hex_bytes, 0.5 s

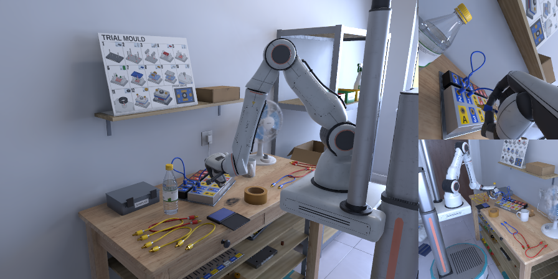R 26 533 1316, 3 84 55, -47 -47 75, 0, tips 21 52 152, 26 81 156, 9 64 89, -14 61 79, -31 59 72. Base. Camera 641, 0 25 97, 100 0 0

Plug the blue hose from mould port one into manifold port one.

85F94276EA2A61F784FFF800800800800800800800800800800800800800800800800800800
